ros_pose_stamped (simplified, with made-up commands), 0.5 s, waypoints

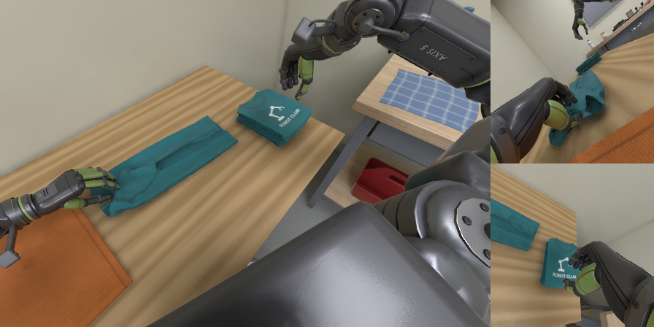R 402 -334 212, 1 -1 -100, 100 0 1, 32, tips 15 24 124, 21 70 125, 4 71 126, -12 71 122, -28 73 109. L 464 176 26, 15 -60 -78, -18 76 -62, 24, tips 15 -27 124, 21 -66 125, 4 -67 125, -13 -67 121, -28 -68 109. Base. Head -28 55. Camera 84 -34 496, 51 -27 -82, -47 -88 0
right_pose: {position: {x: 0.4015, y: -0.3342, z: 0.2115}, orientation: {x: 0.708, y: 0.706, z: 0.000, w: 0.004}}
right_gripper: {position: 0.0316}
right_thumb: {thumb_x: 0.0149, thumb_y: 0.0238, thumb_z: 0.1242}
right_index: {index_x: 0.0208, index_y: 0.0703, index_z: 0.1255}
right_middle: {middle_x: 0.0039, middle_y: 0.0705, middle_z: 0.1255}
right_ring: {ring_x: -0.0125, ring_y: 0.0713, ring_z: 0.1219}
right_little: {little_x: -0.0276, little_y: 0.0734, little_z: 0.1095}
left_pose: {position: {x: 0.4640, y: 0.1759, z: 0.0260}, orientation: {x: -0.110, y: 0.938, z: -0.326, w: 0.039}}
left_gripper: {position: 0.0239}
left_thumb: {thumb_x: 0.0147, thumb_y: -0.0273, thumb_z: 0.1244}
left_index: {index_x: 0.0212, index_y: -0.0656, index_z: 0.1255}
left_middle: {middle_x: 0.0037, middle_y: -0.0668, middle_z: 0.1250}
left_ring: {ring_x: -0.0125, ring_y: -0.0670, ring_z: 0.1213}
left_little: {little_x: -0.0281, little_y: -0.0677, little_z: 0.1094}
base: {forward: 0.0000, left: 0.0000, turn_left: 0.000}
head: {pan: -0.487, tilt: 0.959}

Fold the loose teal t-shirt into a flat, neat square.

right_pose: {position: {x: 0.4017, y: -0.3342, z: 0.2115}, orientation: {x: 0.708, y: 0.706, z: 0.000, w: 0.004}}
right_gripper: {position: 0.0319}
right_thumb: {thumb_x: 0.0150, thumb_y: 0.0235, thumb_z: 0.1242}
right_index: {index_x: 0.0207, index_y: 0.0706, index_z: 0.1253}
right_ring: {ring_x: -0.0125, ring_y: 0.0713, ring_z: 0.1220}
right_little: {little_x: -0.0275, little_y: 0.0733, little_z: 0.1095}
left_pose: {position: {x: 0.4635, y: 0.1767, z: 0.0200}, orientation: {x: -0.114, y: 0.971, z: -0.208, w: 0.024}}
left_gripper: {position: 0.0000}
left_thumb: {thumb_x: 0.0170, thumb_y: -0.0511, thumb_z: 0.1170}
left_index: {index_x: 0.0202, index_y: -0.0505, index_z: 0.1213}
left_middle: {middle_x: 0.0037, middle_y: -0.0590, middle_z: 0.1230}
left_ring: {ring_x: -0.0125, ring_y: -0.0591, ring_z: 0.1213}
left_little: {little_x: -0.0274, little_y: -0.0611, little_z: 0.1094}
base: {forward: -0.0001, left: -0.0002, turn_left: 0.000}
